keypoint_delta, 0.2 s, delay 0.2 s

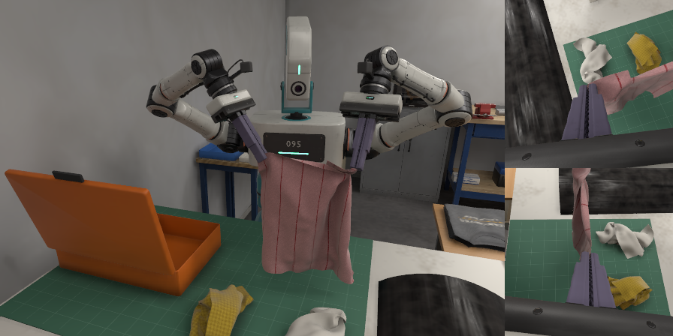R 19 277 844, 50 81 -29, -50 0 -87, 2. L 231 277 773, -28 82 -50, -87 0 50, 2. Base. Camera 629, 0 34 94, 100 1 0

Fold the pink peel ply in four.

R500500500497500496502500504 L500500500497500502505500498 B500500500
